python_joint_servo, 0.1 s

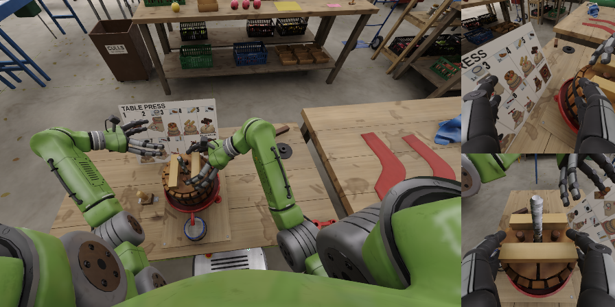R joints -15 -39 80 79 93 -120 73, 381 90 255, -1 81 -59, 100 1 0, 98, tips 18 -60 148, 18 54 148, -18 68 147, -18 -69 147. L joints 35 -17 79 52 112 -135 68, 525 249 259, 42 -73 -53, -87 -50 0, 126, tips 18 74 147, 18 -74 147, -18 -74 147, -18 74 147. Torso joints 646. Base. Camera 101 -7 759, 53 -6 -84, -11 -99 0
right.servo_j([-0.270, -0.682, 1.401, 1.384, 1.617, -2.086, 1.282])
right.gripper.move(0.098)
right.move_thumb(0.018, -0.060, 0.148)
right.move_index(0.018, 0.054, 0.148)
right.move_middle(-0.018, 0.068, 0.147)
right.move_ring(-0.018, -0.069, 0.147)
left.servo_j([0.610, -0.295, 1.376, 0.899, 1.951, -2.352, 1.189])
left.gripper.move(0.126)
left.move_thumb(0.018, 0.074, 0.147)
left.move_index(0.018, -0.074, 0.147)
left.move_middle(-0.018, -0.074, 0.147)
left.move_ring(-0.018, 0.074, 0.147)
torso.move(0.646)
base.move(0.000, 0.000, 0.000)

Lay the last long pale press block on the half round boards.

right.servo_j([-0.270, -0.683, 1.395, 1.385, 1.613, -2.081, 1.275])
right.gripper.move(0.099)
right.move_middle(-0.018, 0.060, 0.149)
right.move_ring(-0.018, -0.060, 0.149)
